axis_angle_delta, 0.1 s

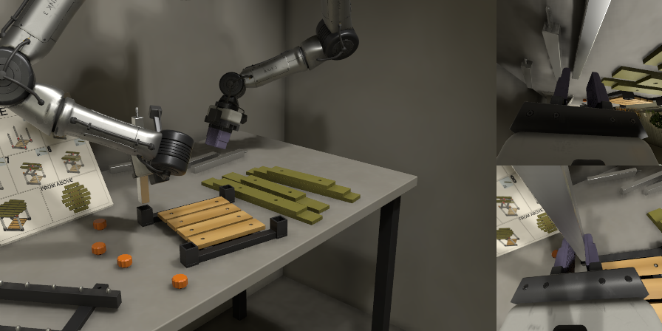R 19 -228 886, -90 -5 -43, -5 100 0, 19. L -259 92 808, 12 -40 -91, 96 28 0, 30. Base. Camera 1157 -610 1317, -81 47 -35, 50 87 -1

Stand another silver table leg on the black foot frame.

right position: 0.0 0.0 -1.2; rotation: -0.02 0.04 1.00 0.5; gripper: 1.0
left position: 0.0 -0.3 -2.4; rotation: -0.36 -0.67 0.65 0.1
base: 0.0 0.0 0.0
